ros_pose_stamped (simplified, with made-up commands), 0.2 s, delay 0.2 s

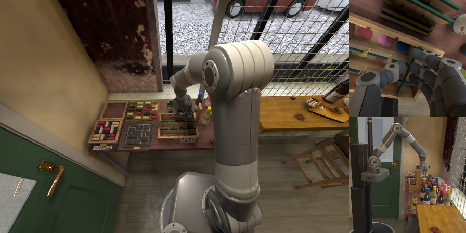R 535 210 989, 6 -11 -99, 51 -85 12, 7, tips 0 -16 176, 30 14 178, 0 14 178, -30 14 178. Base. Camera 12 171 1664, 59 11 -80, 18 -98 0
pose: {position: {x: 0.5351, y: 0.2104, z: 0.9886}, orientation: {x: 0.963, y: 0.263, z: 0.014, w: 0.060}}
gripper: {position: 0.0075}
thumb: {thumb_x: 0.0000, thumb_y: -0.0164, thumb_z: 0.1756}
index: {index_x: 0.0303, index_y: 0.0141, index_z: 0.1776}
middle: {middle_x: 0.0000, middle_y: 0.0144, middle_z: 0.1777}
ring: {ring_x: -0.0303, ring_y: 0.0140, ring_z: 0.1775}
base: {forward: 0.0000, left: 0.0000, turn_left: 0.000}

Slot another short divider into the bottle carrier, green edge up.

pose: {position: {x: 0.5922, y: 0.2504, z: 0.9887}, orientation: {x: 0.856, y: 0.515, z: 0.018, w: 0.035}}
gripper: {position: 0.0101}
thumb: {thumb_x: 0.0000, thumb_y: -0.0172, thumb_z: 0.1757}
index: {index_x: 0.0303, index_y: 0.0160, index_z: 0.1782}
middle: {middle_x: 0.0000, middle_y: 0.0154, middle_z: 0.1778}
ring: {ring_x: -0.0303, ring_y: 0.0164, ring_z: 0.1776}
